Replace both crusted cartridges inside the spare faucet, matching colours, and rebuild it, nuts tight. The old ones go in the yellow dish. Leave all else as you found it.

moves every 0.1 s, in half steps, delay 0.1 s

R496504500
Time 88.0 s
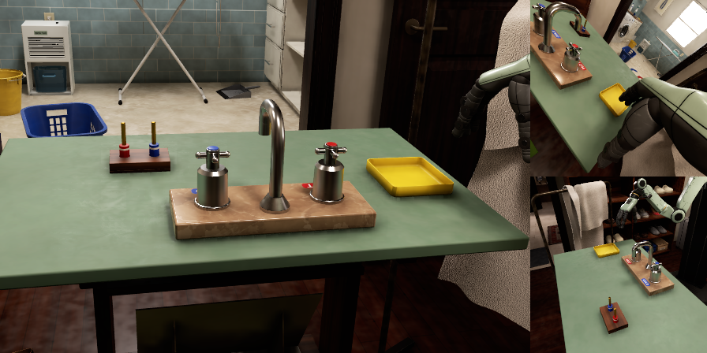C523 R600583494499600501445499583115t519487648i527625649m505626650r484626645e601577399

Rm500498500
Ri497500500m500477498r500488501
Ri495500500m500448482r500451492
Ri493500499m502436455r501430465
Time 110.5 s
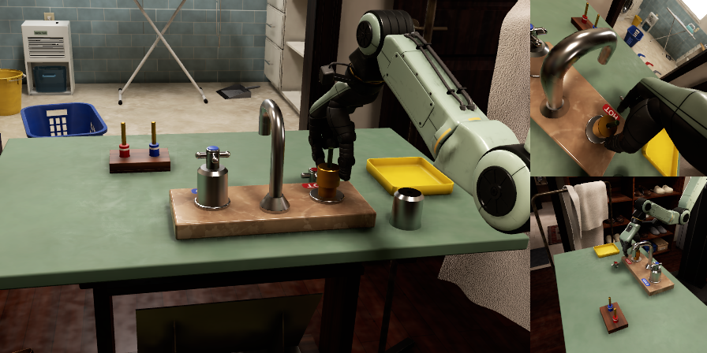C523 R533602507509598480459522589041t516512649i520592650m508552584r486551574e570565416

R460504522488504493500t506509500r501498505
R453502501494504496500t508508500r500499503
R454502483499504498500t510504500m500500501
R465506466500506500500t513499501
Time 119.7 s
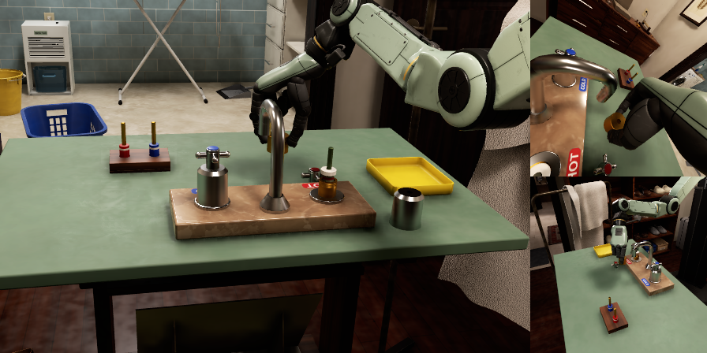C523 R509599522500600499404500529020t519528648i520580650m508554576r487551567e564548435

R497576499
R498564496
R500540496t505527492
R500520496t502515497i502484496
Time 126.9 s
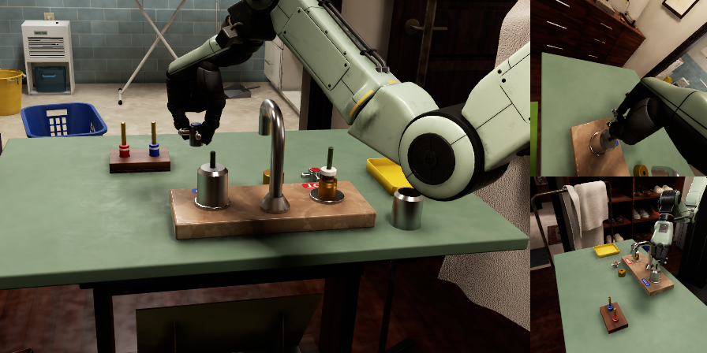C523 R470580481500600500415500553006t519538648i521574650m508553581r487549572e547560409

R417538472m500500496r500501497
R436562478m500500497r500501497
R455578486m500501497
R472582494
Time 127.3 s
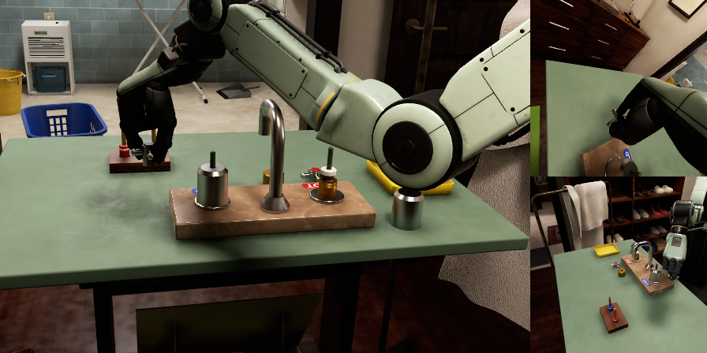C523 R456591475501600499415501553006t519538648i521573650m508553577r487550568e540557406

R483584497r500502499
R488582499
R494580501
R496576502
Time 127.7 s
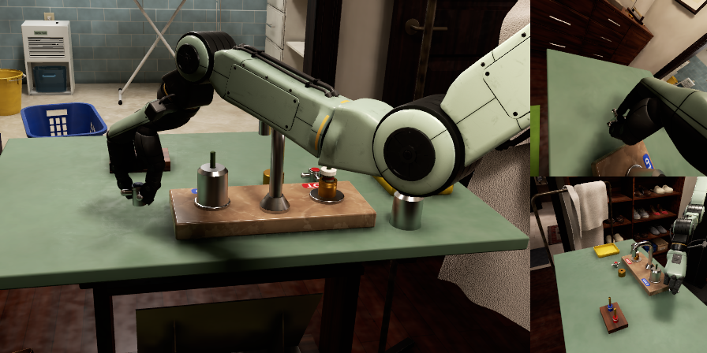C523 R453608474501600499415501553006t519538648i521573650m508554576r487552567e541558405

R499554503
R499528503t501508498i501493498
R496514502t500503499i500498499
R496510502t500499500i500501500
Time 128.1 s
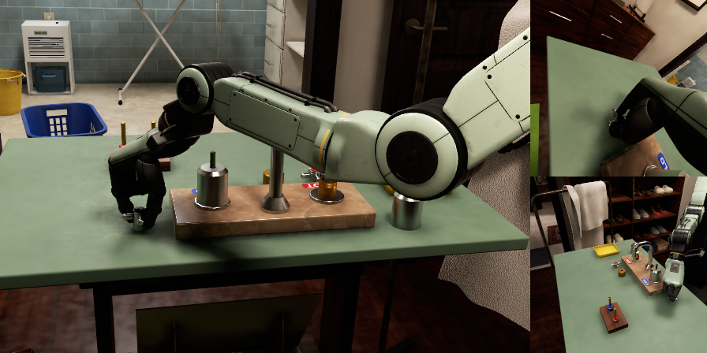C523 R453616474500600500415500553007t519538648i521574650m508554576r487552567e542559404

hold
Rt500499500
Rt500499500i500501500
Rt500497500i499503500
Rt500493500i499508500m500499503r500498503
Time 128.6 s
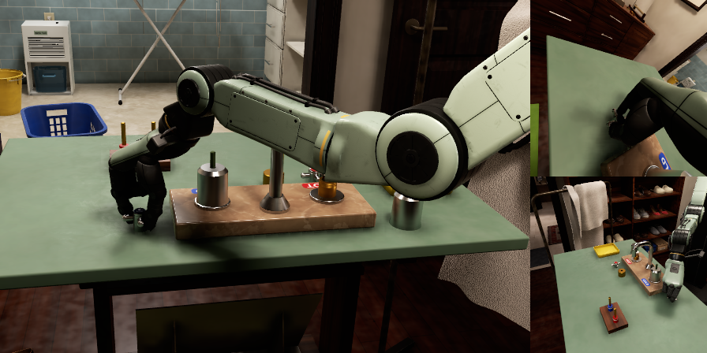C523 R453616475500600500415500553010t519536648i521576650m508554576r487552567e542559404

Rm500497505r500497507
Rm500499509r500497508
Rm500501506r500499507
R496506502m500500504r500500505
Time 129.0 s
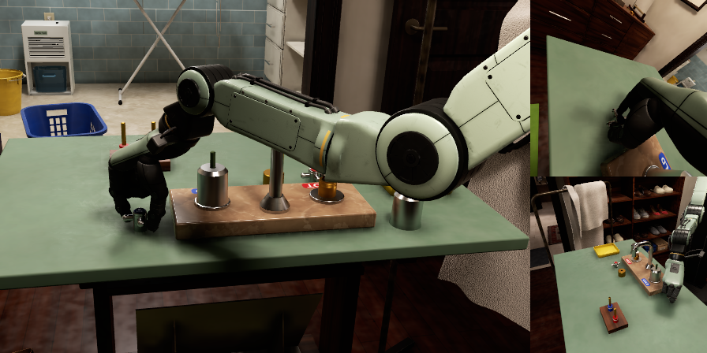C523 R453616475500600500415500553019t519529648i520583650m508552583r487549575e542559404

R497506504m500500503r500500504
Rm500500503
Rm500500503
Rm500500503
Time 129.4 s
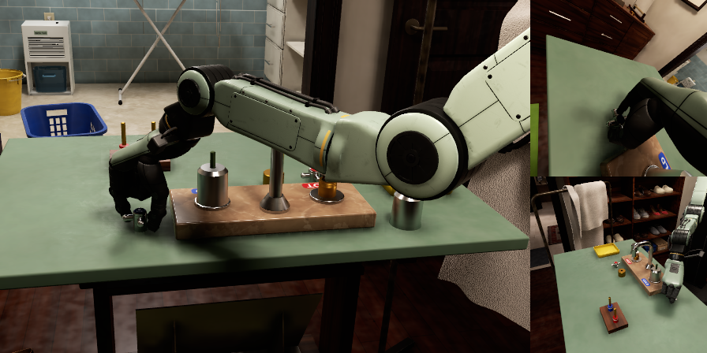C523 R453616475500600500415500553020t519529648i520584650m508552587r487549580e542559404

hold
R496492502t501496501i500503500
R496466502t501493501i500507500m500501501
R498448501t500490500i499510500
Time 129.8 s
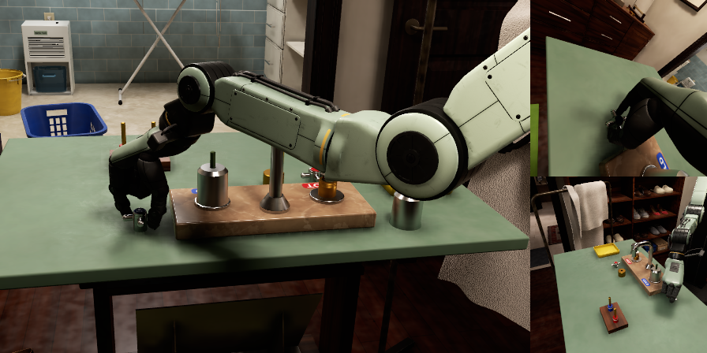C523 R453612475500600500416500554024t520526649i520587650m508552589r487549580e542559404

R502442504t500489500i499511500
R512444507t500491500i500509500
R524446513t500494500
R537450517499508498500
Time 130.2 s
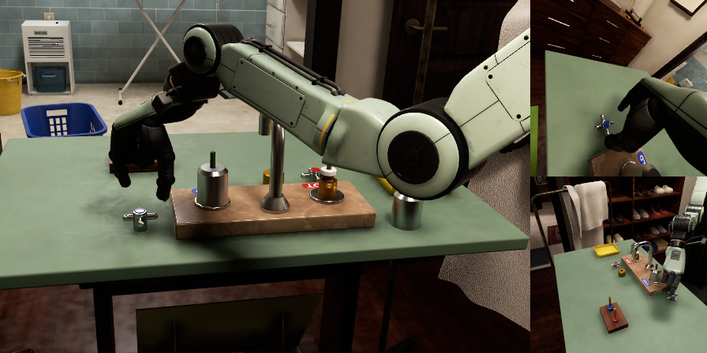C523 R457598476500600500416500554042t519515649i520598650m508553590r487549580e543559405

R550454520499522498500
R558458523499532498500
R563462524499536498500
R569466526499534498500
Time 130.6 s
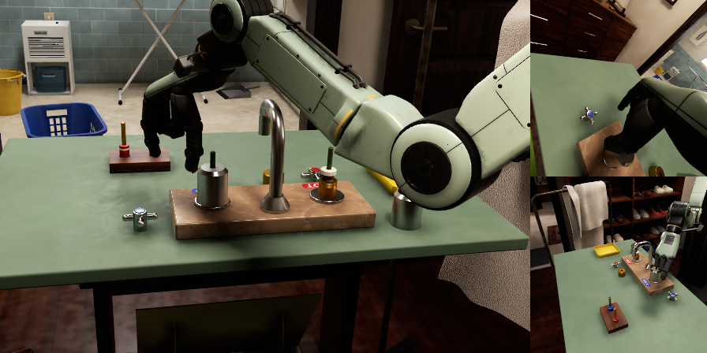C523 R470587481499600500429499570043t519514649i520599650m508553590r487549580e548563404

R574472528499534498500
R559480524499526498500
R526494512499512498500
hold
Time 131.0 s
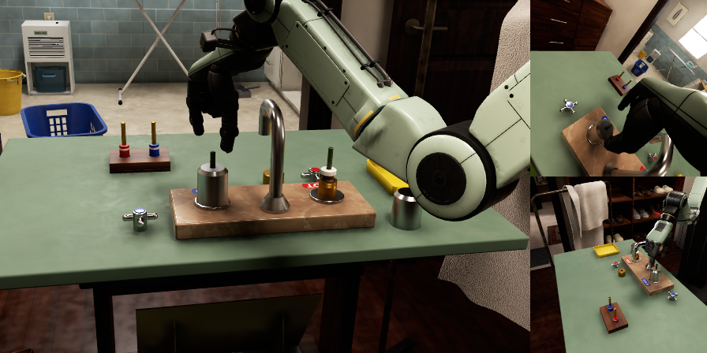C523 R483582486499600500443499582043t519514649i520599650m508553590r487549580e551565404

hold
hold
R498524501
R498544501
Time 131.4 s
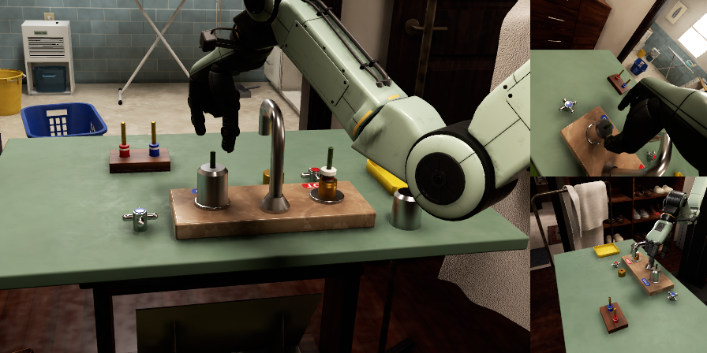C523 R482583486500600500443500582043t519514649i520599650m508553590r487549580e552565404

R496552500
R494552501t500503500i499499500
R496552500t500505500i499496500
R497548499t500506500i500496500
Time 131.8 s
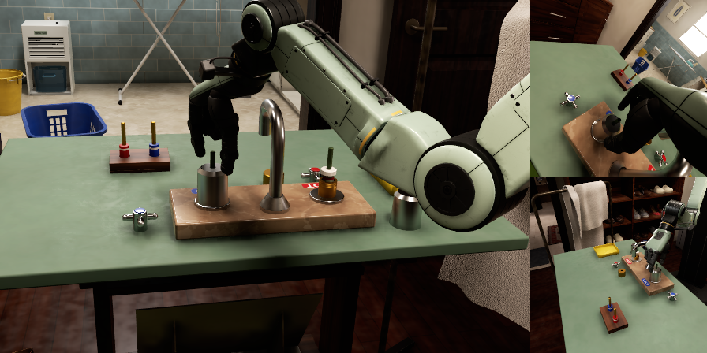C523 R482594485500600500443500582040t519516649i519598650m508553590r487549580e554567402

R498534501t500505500i500496500
R498520501t500504500i500494500
Rt500504500
Rt500504500i500494500
